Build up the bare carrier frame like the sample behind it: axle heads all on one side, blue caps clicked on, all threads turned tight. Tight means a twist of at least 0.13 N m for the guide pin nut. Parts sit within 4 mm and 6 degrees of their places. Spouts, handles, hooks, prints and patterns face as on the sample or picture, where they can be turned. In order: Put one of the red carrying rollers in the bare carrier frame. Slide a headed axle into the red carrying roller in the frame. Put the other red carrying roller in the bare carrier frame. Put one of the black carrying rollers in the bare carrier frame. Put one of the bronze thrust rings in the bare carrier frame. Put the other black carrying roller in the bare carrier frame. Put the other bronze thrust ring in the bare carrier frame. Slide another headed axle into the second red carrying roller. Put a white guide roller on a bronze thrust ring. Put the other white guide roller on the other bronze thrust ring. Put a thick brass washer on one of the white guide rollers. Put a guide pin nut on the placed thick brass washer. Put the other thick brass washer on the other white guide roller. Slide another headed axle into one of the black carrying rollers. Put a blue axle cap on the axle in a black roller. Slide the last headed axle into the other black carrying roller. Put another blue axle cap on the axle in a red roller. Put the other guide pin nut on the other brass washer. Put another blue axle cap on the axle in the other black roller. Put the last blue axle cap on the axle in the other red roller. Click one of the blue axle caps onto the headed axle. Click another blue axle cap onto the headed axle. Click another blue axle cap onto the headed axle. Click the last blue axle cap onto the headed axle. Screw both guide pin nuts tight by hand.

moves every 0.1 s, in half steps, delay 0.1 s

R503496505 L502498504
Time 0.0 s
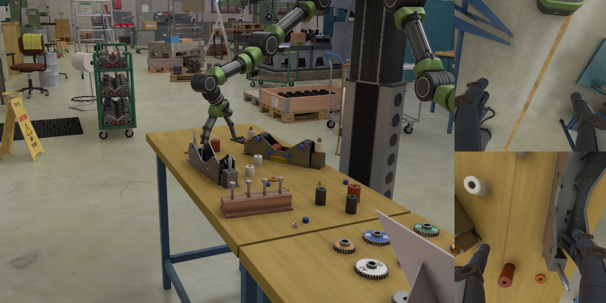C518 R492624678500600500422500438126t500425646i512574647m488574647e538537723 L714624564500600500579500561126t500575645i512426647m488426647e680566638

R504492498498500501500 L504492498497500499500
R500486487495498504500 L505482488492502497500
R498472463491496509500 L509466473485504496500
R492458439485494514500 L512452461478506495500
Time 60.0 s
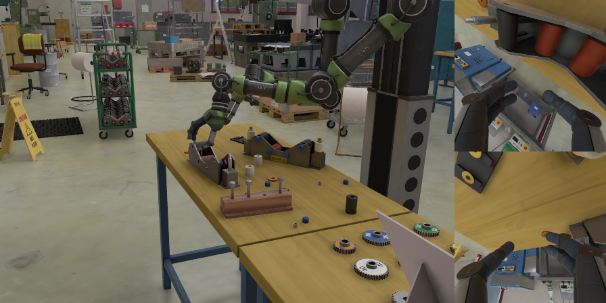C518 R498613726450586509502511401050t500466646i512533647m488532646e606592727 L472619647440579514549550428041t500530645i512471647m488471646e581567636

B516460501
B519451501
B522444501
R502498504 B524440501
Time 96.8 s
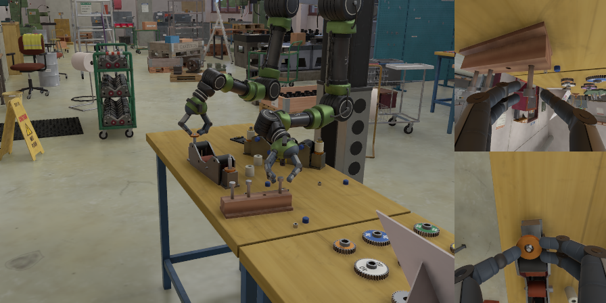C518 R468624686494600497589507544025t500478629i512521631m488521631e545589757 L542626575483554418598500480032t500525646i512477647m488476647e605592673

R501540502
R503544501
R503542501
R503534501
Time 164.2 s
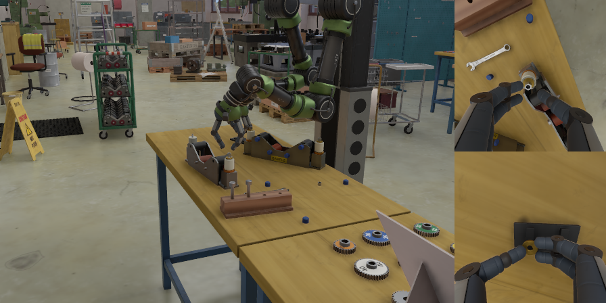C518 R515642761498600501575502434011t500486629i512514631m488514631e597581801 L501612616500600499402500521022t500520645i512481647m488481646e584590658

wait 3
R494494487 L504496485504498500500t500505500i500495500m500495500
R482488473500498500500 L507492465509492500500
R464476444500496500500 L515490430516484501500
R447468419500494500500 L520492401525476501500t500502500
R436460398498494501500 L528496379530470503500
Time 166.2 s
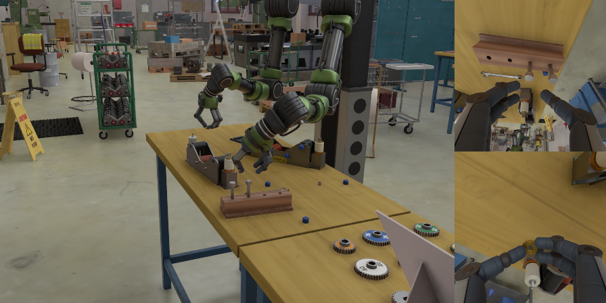C518 R479620701498600500582502443011t500486629i512514631m488514631e547589755 L517614562484587547405500469032t500525645i512476647m488476646e578573620

R435492414502492499500
R452508443
R472516469
R488516490
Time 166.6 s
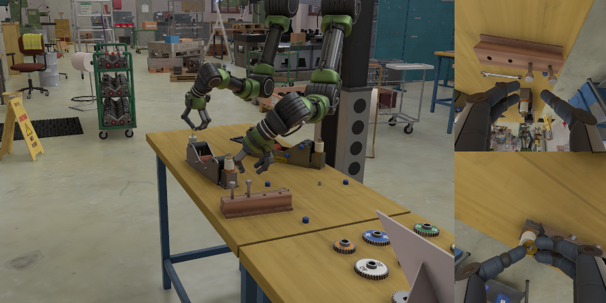C518 R468618685498600502584502446011t500486629i512514631m488514631e536583741 L517614562484587547405500468032t500525645i512476647m488476646e578573619

hold
hold
R502500504
hold
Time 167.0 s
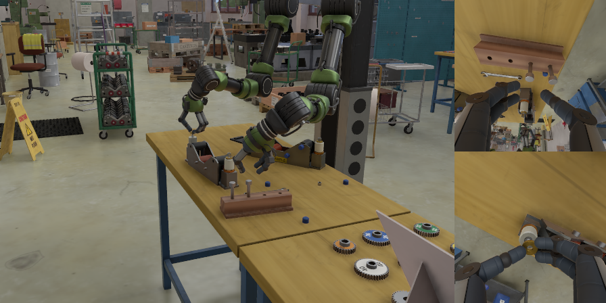C518 R466620684498600501584502446011t500486629i512514631m488514631e535582740 L517614562484587547405500469032t500525645i512476647m488476646e579573620

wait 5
R502498504 L500496504
hold
hold
L500498504
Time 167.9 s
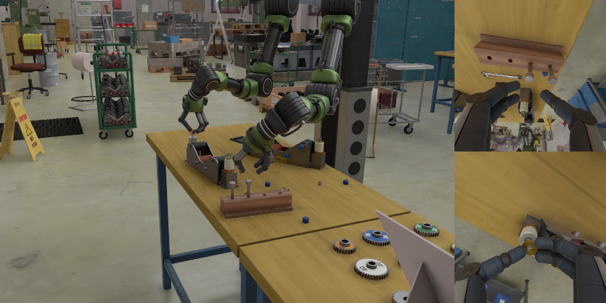C518 R466620684498600501584502446011t500486629i512514631m488514631e535582740 L517614562484587547405500469032t500525645i512476647m488476646e578573620

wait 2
R500498504502500499500 L501512506
R499498507 L501528511
R497502508504500498500 L499546516
R497506508 L497554517
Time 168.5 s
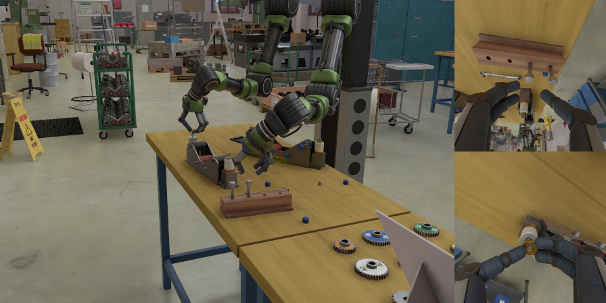C518 R466620684499600502584502446011t500486629i512514631m488514631e535582740 L517616562484587547405500469032t500525645i512476647m488476646e578574620

R498508505 L497550517
R500510504 L496540515
R501512502 L499524512
R502514504
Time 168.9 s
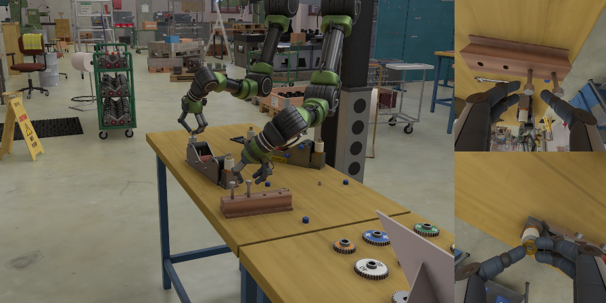C518 R466621685499600503584502446011t500486629i512514631m488514631e535582740 L516624565484587548405500469032t500525645i512476647m488476646e579575622

R502514504
R502510504
hold
R501502502
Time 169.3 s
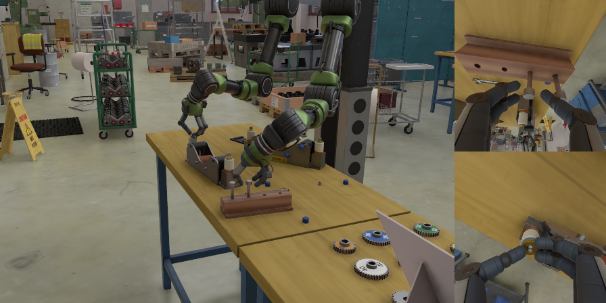C518 R466624685499600503584502446011t500486629i512514631m488514631e535582741 L516626565484587547405500469032t500525645i512476647m488476646e579576623

hold
hold
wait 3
Rt500505497i500496499m500495498 Lt500495500i500506500m500505500
Rt500501500i500499500m500499500
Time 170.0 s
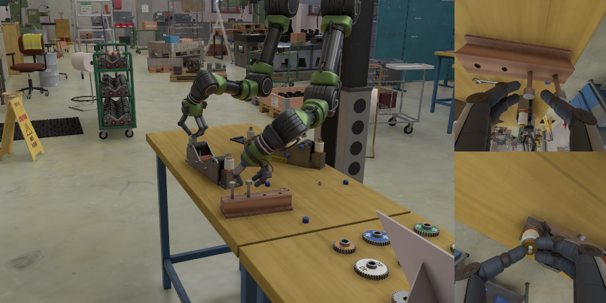C518 R466624685499600503584502446011t500486629i512514631m488514631e535582741 L516626565484587547405500469032t500525645i512476647m488476646e579576623

Rt500498500i500502500m500502500 Lt500495500i500506500
Rt500497500i500503499m500504500 Lt500495500i500506500m500505500
Rt500495500i500505500m500505500 Lt500495500i500506500m500505500
Rt500495500i500504500m500505500 Lt500495500i500506500m500505500
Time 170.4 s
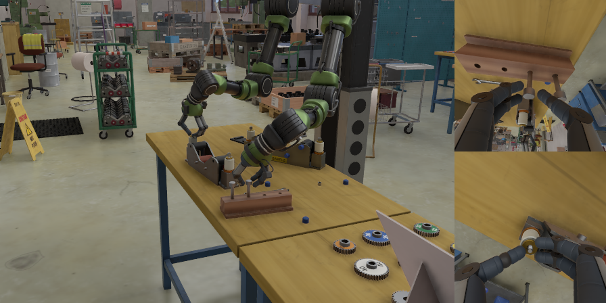C518 R466624685499600503584502446014t500484629i512516631m488515631e535582741 L516626565484587547405500469021t500519645i512482647m488481646e579576623

Lt500495500i500506500m500505500
Lt500499500i500506500m500505500
Lt500497499i500503499m500502499
Lt500492497i500506497m500505498
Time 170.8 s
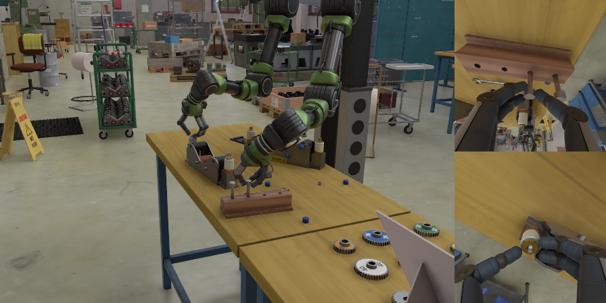C518 R466624685499600503584502446023t500479629i512519631m488519631e535582741 L516626565484587547405500469013t500516646i512487648m488486647e579576623

Lt500485494i500510495m500509496
Lt500484493i500511495m500510496
Li500512495m500512495
R502498504
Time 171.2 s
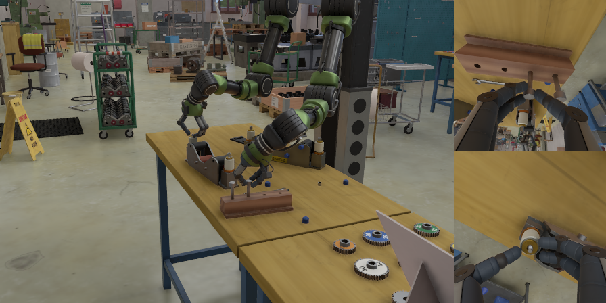C518 R466624685499600503584502446023t500479629i512520631m488520631e535582741 L516626565484587547405500469010t500514645i512488647m488486646e579576623

R502490504
R502478504
R501466502
R501462502
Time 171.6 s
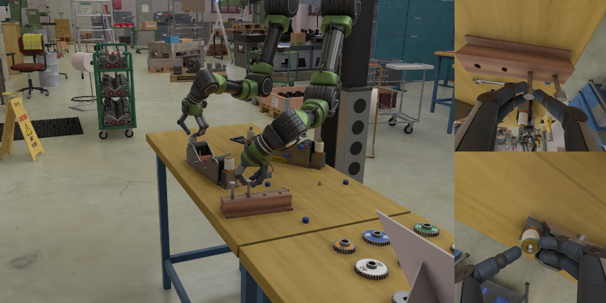C518 R466623685499600503584502446023t500479629i512520631m488520631e535582740 L516626565484587547405500469009t500513645i512488647m488486646e579576623

R501468502
R502480504
L501490502
L502480504
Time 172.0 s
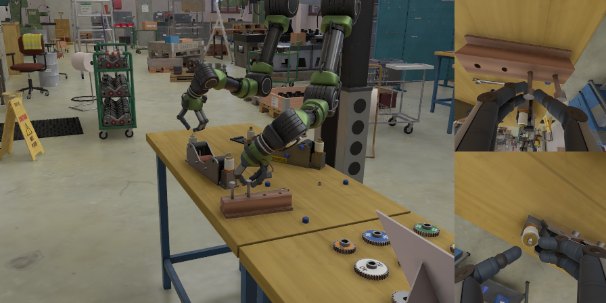C518 R466618685499600503584502446023t500479629i512520631m488520631e534581740 L516626565484587547405500469009t500513645i512488647m488486646e579576623

L502466504
L502454504
L502444504
L501438502
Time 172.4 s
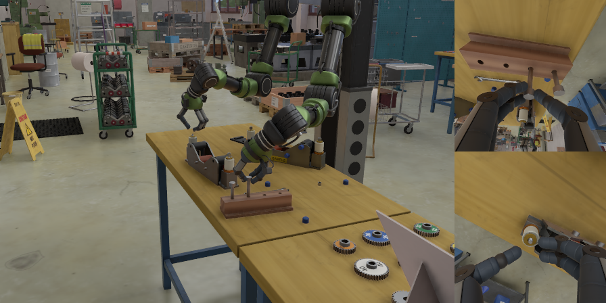C518 R466618685499600503584502446023t500479629i512520631m488520631e534581740 L516622565484587547405500468009t500513645i512488647m488486646e579576623

L501442502
L500454504
L502470504
hold
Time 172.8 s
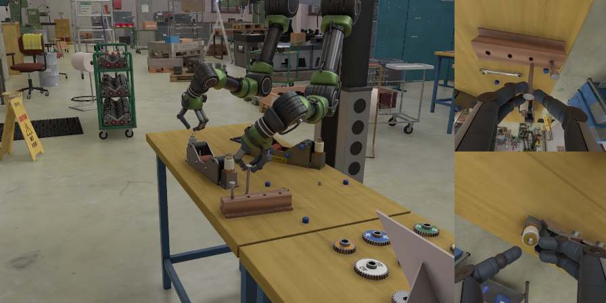C518 R466618685499600503584502446023t500479629i512520631m488520631e534581740 L516613565484587547405500468009t500513645i512488647m488486646e579575622

hold
hold
hold
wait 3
R502490490498498501500 L500496504493502499500
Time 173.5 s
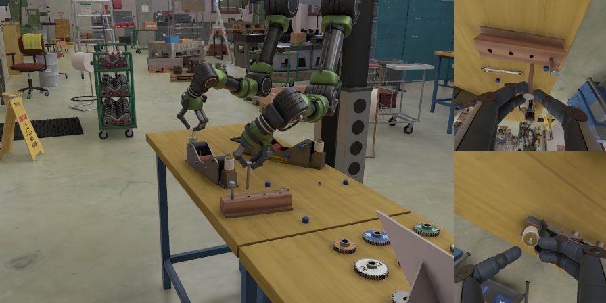C518 R466618685499600503584502446023t500479629i512520631m488520631e534581740 L516612565484587547405500468009t500513645i512488647m488486646e579575622

R504480476498496501500 L498494505487504500500
R507460445496492502500 L495492509476506501500
R509444422494490505500 L495490512467508501500
R510430403492488506500 L493490512458510501500
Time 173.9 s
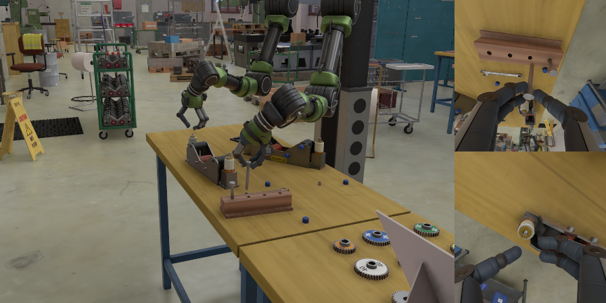C518 R466614679498600502586502449023t500479629i512520631m488520631e533580737 L516611566485590540404497471009t500513645i512488647m488486646e579576624

R513426395492486506500 L494492514453512501500
R511428401492486506500 L495492516452514501500
R512436412491488504500 L499492516453514503500
R508450436493490504500 L501490520453514503500
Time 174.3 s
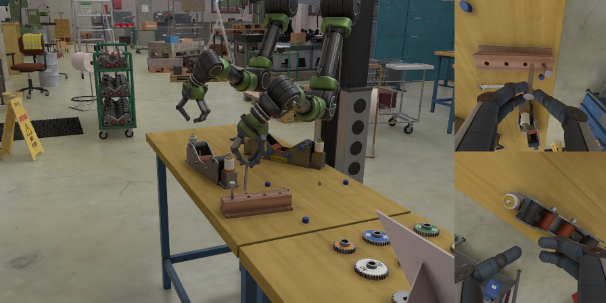C518 R468603662495600498589504455023t500479629i512520631m488520631e531574727 L514610567487598517403490479009t500513645i512488647m488486646e580581632

R507466456495494503500 L503488521453514503500
R505480478 L502484526453516505500
L503482530453518505500
L502482537453520505500
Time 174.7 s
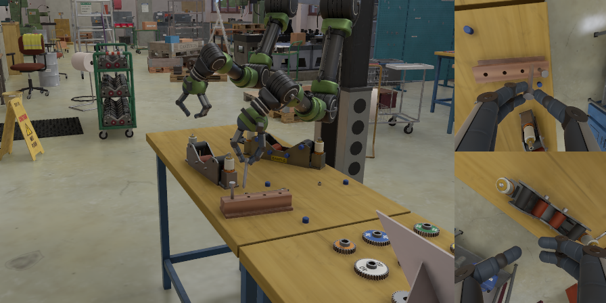C518 R469598655494600495591504458023t500479629i512520631m488520631e530570721 L515608569485599492402484491009t500513645i512488647m488486646e584586642

L501482542453520503500
L496484551454522502500
L492486560456524501500t500487495i500513495
L487494573456526501500
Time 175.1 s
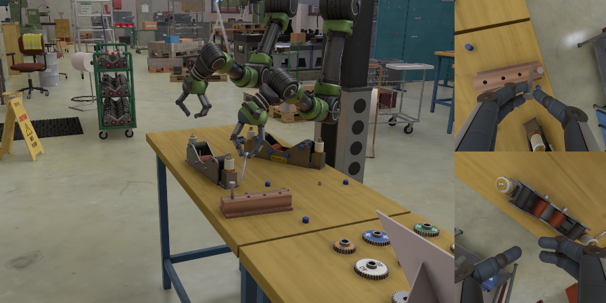C518 R469597654494600495591504458023t500479629i512520631m488520631e530569721 L514606575481593468402482507009t500513645i512488647m488486646e589590654

L482498582458528501500
L478504591458528501500
L476506596460530500500
L477508603462530499500
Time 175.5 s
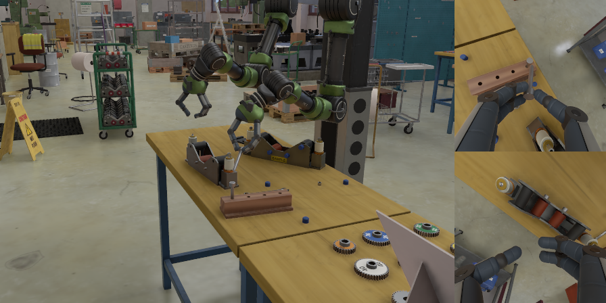C518 R469597655494600495591504458023t500479629i512520631m488520631e530569721 L511605586476585452404485523009t500514645i512489647m488487646e598592667

L480508608461532497500
L481510612462532496500
L487510614462532496500
R502498504 L494508614462532496500
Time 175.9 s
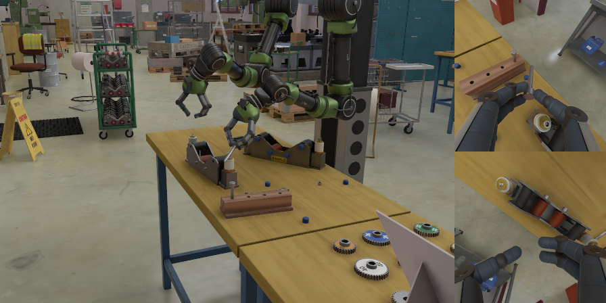C518 R469597655494600495591504458023t500479629i512520631m488520631e530569721 L507607605467571439410496544009t500514645i512489647m488487646e609592676

L506508613462532494500
L522510607463534493500
L539512601464536495500
L557518594466538494500
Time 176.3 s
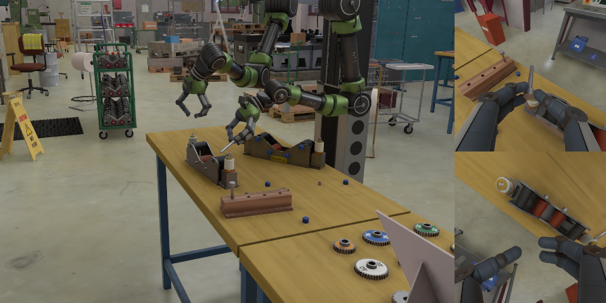C518 R469597655494600495591504458023t500479629i512520631m488520631e530569721 L507608622457559432420510559009t500514645i512489647m488487646e623589680

L573524589468538494500
L583536582470538488500
L586550576471538485500
L577566567470536484500
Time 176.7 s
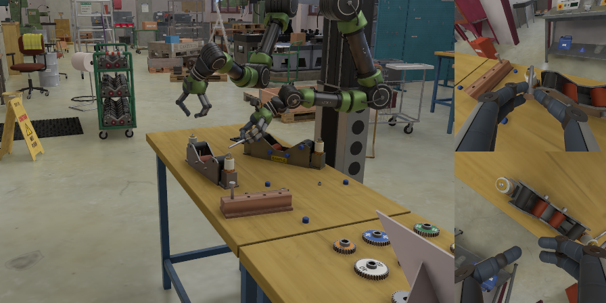C518 R469597655494600495591504458023t500479629i512520631m488520631e530569721 L518612636445549432435526572009t500514645i512489647m488487646e643582681

L564578558471536483500
L536578542473532482500
L512570530476526483500
L491548513482518486500
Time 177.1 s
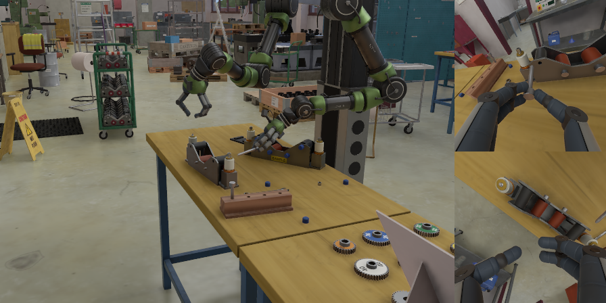C518 R469597655494600495591504458023t500479629i512520631m488520631e530569721 L528624645436544437453543577009t500514645i512489647m488487646e655575678

L484528503
L486510498
hold
hold
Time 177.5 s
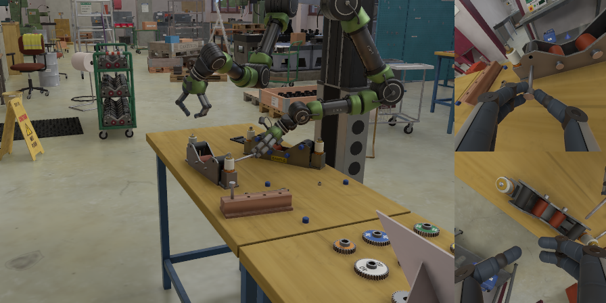C518 R469597655494600495591504458023t500479629i512520631m488520631e530569721 L525629646435543438460550577009t500514645i512489647m488487646e652577676

hold
hold
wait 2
L499498503497500504500
L496498502495502509500
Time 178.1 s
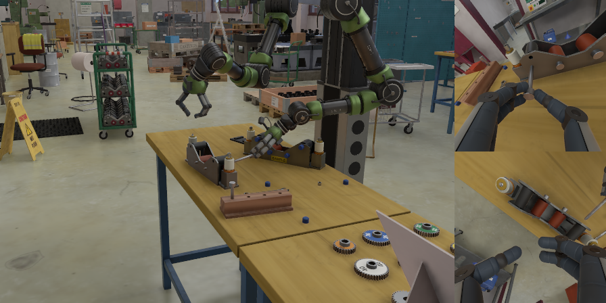C518 R469597655494600495591504458023t500479629i512520631m488520631e530569721 L525629645435543438460550577009t500514645i512489647m488487646e652577677

L493498499493502512500
L492498497492502515500
L489498496492502515500
L489498496495502512500
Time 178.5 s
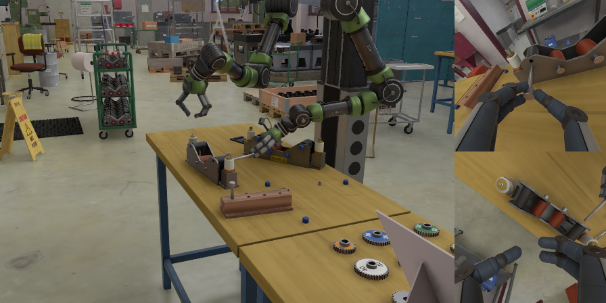C518 R469597655494600495591504458023t500479629i512520631m488520631e530569721 L524629645432537437457550575009t500514645i512489647m488487646e652577677

L489498496
L487498495
L487500495
L483500493
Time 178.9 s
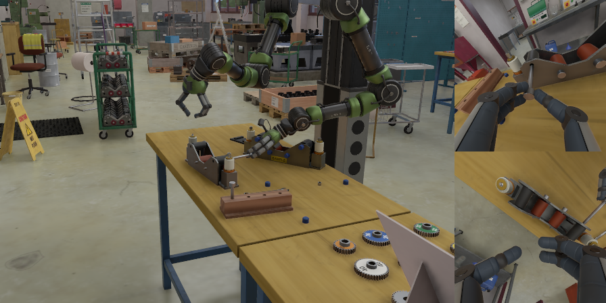C518 R469597655494600495591504458023t500479629i512520631m488520631e530569721 L522629644430533437456550575009t500514645i512489647m488487646e651578678

L480500492
L478498491
L470496488
L463496485
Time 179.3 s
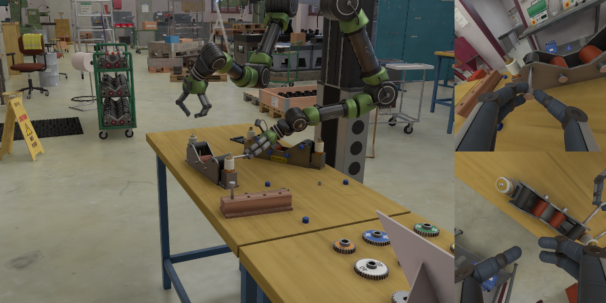C518 R469597655494600495591504458023t500479629i512520631m488520631e530569721 L518629642430533437456550575009t500514645i512489647m488487646e648580679

L456496479
L456498479
L462498481
L469498486
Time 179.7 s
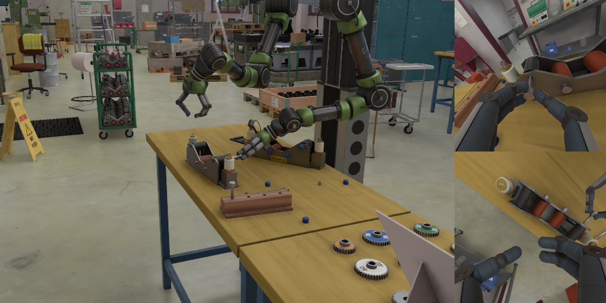C518 R469597655494600495591504458023t500479629i512520631m488520631e530569721 L511629639430533437456550575009t500514645i512489647m488487646e641583680

L478498491
L481496494
hold
hold
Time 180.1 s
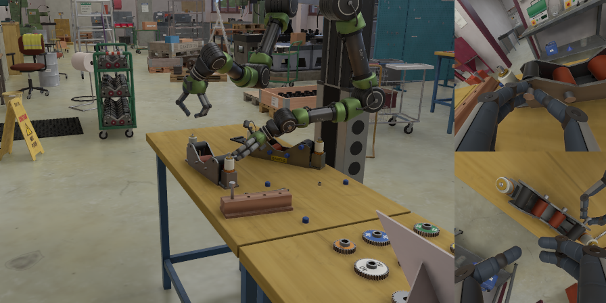C518 R469597655494600495591504458023t500479629i512520631m488520631e530569721 L507629636430533437456550575009t500514645i512489647m488487646e637585680

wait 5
Lt500494498i500506498m500506498
Lt500501500i500501500m500501500
Lt500502500i500499500m500499500
Lt500503500i500497500m500497500
Lt500503500i500496500m500496500
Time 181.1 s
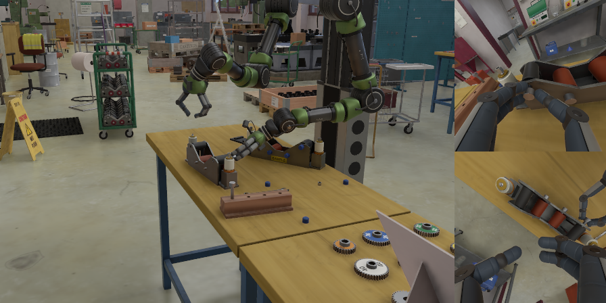C518 R469597655494600495591504458023t500479629i512520631m488520631e530569721 L507629636430533437456550575013t500516645i512487647m488485647e636585680

Lt500503500i500496500
Lm500497500
Li500496500m500499500
Lt500501500
Lt500501500
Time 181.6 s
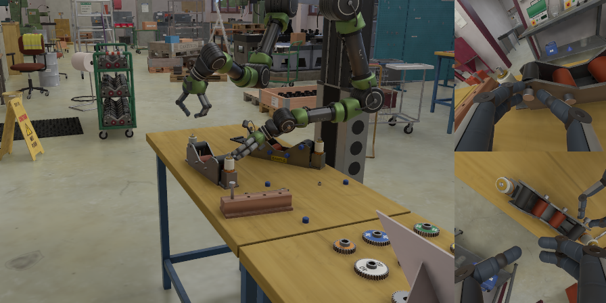C518 R469597655494600495591504458023t500479629i512520631m488520631e530569721 L507629636430533437456550575020t500519645i512483647m488481647e636585680

L506500504t500501500
L512500507
L521498512
L529496513
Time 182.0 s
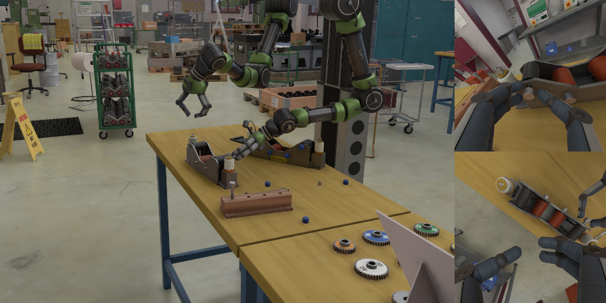C518 R469597655494600495591504458023t500479629i512520631m488520631e530569721 L507629637430533437456550575022t500520645i512481647m488481647e636585680

L530494507
L526490494
L519486484
L514484480498500501500
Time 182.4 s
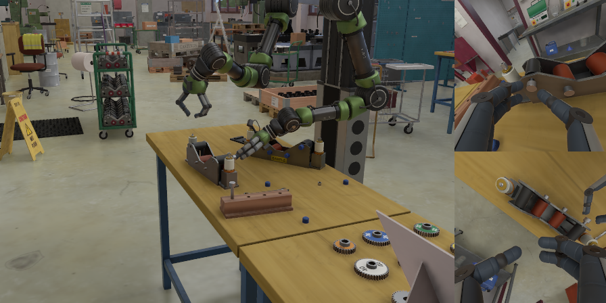C518 R469597655494600495591504458023t500479629i512520631m488520631e530569721 L512628637430533437456550575022t500520645i512481647m488481647e640583681

L504486480
L495492485
L488496488
L485498492
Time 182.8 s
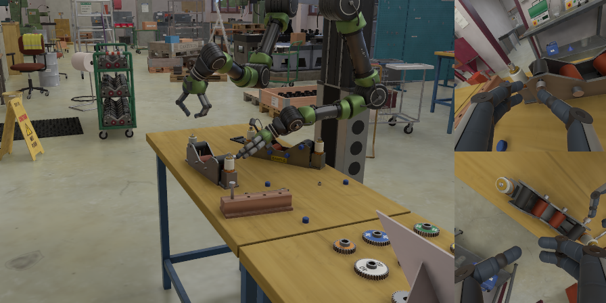C518 R469597655494600495591504458023t500479629i512520631m488520631e530569721 L513626634430532437456550575022t500520645i512481647m488481647e640583684

L488498495
Lt500501500
L501498502
L504498505
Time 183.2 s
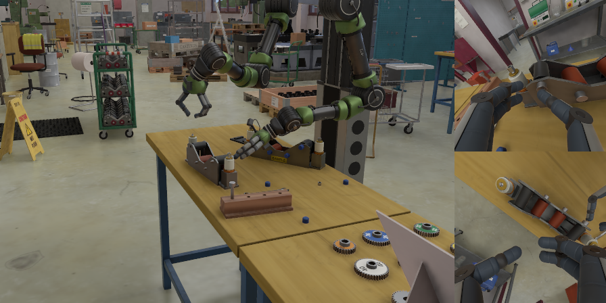C518 R469597655494600495591504458023t500479629i512520631m488520631e530569721 L511626633430533437456550575022t500520645i512481647m488481647e638584684

L511496508t500501501
L519492511
L520490513
hold
